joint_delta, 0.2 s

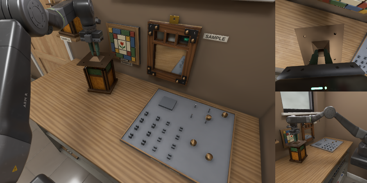R joints -33 64 26 0 90 15, 706 340 240, 0 0 -100, 30 -95 0, 20. Torso joints 521. Base. Camera 187 -252 596, 64 40 -66, 51 -86 -3

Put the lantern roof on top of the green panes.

R501500505500494498480
